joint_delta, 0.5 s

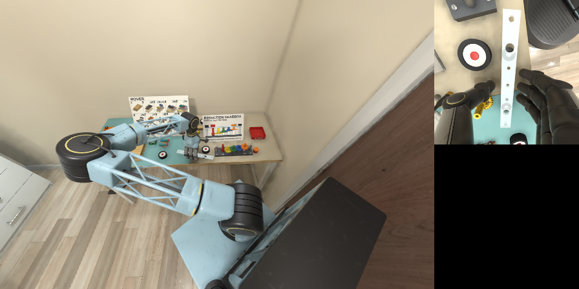R joints -43 71 -75 125 -100 -70 -25, 559 -102 833, -4 4 -100, -61 79 5, 44, tips 0 -35 176, 30 33 178, 0 32 178, -30 33 178. Torso joints 487. Base. Camera 0 155 1634, 50 -41 -77, -63 -78 0

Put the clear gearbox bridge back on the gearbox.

R500500501500501501500484t500511500i500493501m500494501r500493501 B500500500
